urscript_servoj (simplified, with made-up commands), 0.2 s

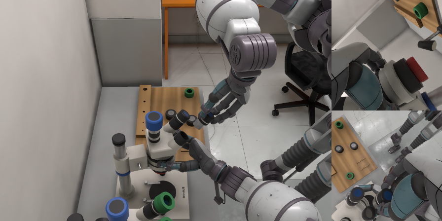R joints 135 1 -91 106 -70 93 80, 490 212 1228, 63 12 -76, -67 -41 -62, 28, tips 22 34 153, 34 83 154, 9 82 154. L joints 103 76 -119 132 102 37 -129, 621 215 1066, 99 -4 10, 4 100 0, 81, tips 21 -7 153, 34 -109 155, 9 -109 155. Torso joints 497. Base. Camera 618 868 1893, 0 -71 -70, -100 1 0
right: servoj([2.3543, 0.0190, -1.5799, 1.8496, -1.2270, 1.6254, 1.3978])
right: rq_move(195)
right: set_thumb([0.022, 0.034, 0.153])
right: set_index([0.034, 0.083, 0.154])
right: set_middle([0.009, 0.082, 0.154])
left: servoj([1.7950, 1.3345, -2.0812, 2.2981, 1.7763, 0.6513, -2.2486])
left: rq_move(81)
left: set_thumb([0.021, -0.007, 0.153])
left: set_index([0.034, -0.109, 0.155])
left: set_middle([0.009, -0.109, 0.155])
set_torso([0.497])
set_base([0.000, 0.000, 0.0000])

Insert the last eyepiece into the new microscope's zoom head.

right: servoj([2.3371, 0.0033, -1.6017, 1.8068, -1.2666, 1.6145, 1.3668])
right: rq_move(226)
right: set_thumb([0.024, 0.051, 0.148])
right: set_index([0.032, 0.074, 0.152])
right: set_middle([0.008, 0.072, 0.151])
left: servoj([1.7959, 1.3352, -2.0810, 2.2994, 1.7804, 0.6505, -2.2512])
left: rq_move(112)
left: set_thumb([0.023, -0.034, 0.151])
left: set_index([0.033, -0.096, 0.155])
left: set_middle([0.009, -0.096, 0.153])
set_base([0.000, 0.000, 0.0002])
